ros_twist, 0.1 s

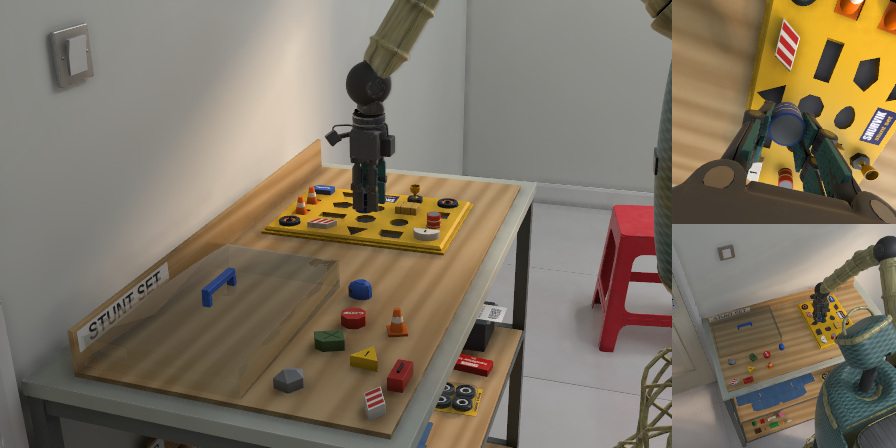R 716 -200 886, 1 1 -100, -7 -100 -1, 35. Camera 295 1398 1512, 27 -88 -38, -96 -28 -3

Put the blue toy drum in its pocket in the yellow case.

twist: {linear: {x: -0.171, y: -0.096, z: -0.030}, angular: {x: 0.00, y: 0.00, z: 0.00}}
gripper: {position: 0.027}
